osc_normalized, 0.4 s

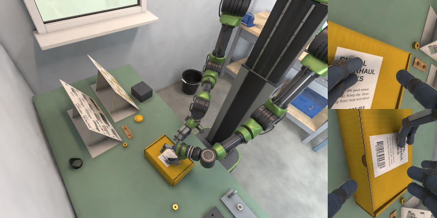R 501 -27 930, 71 7 -70, 69 6 72, 63, tips 0 -41 145, 12 39 147, -12 39 147. L 624 -6 919, 39 -53 -75, 20 -75 63, 45, tips 0 26 145, 12 -33 148, -12 -39 148. Base. Camera 965 297 1829, -45 -47 -76, -78 62 8

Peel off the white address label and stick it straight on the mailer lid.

[-0.117, -0.474, 0.172, 0.000, 0.000, 0.000, -0.11, 0.000, 0.000, 0.000, 0.000, 0.000, 0.000, 0.000, 0.000, 0.000, -0.250, -0.044, -0.028, 0.000, 0.000, 0.000, 0.22, 0.000, 0.000, 0.000, 0.000, 0.032, -0.005, 0.000, 0.069, 0.015, 0.000, 0.000, 0.000]
